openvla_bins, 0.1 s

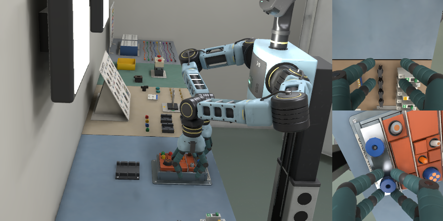R 131 171 1709, -7 93 36, -97 -14 18, 9, tips 18 -13 131, 19 12 131, -19 12 131, -19 -13 131. L 72 196 1367, -6 93 36, 100 4 7, 37, tips 19 27 131, 19 -26 131, -19 -27 131, -19 26 131. Base. Camera 1722, 6 -93 -36

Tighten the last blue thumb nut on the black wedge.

128 128 128 131 91 113 19 128 128 128 128 128 128 128 128 128 128 128 128 128 128 128 128 128 128 85 128 128 128 128 128 128 128 128 128 128 128 128 128 128 128
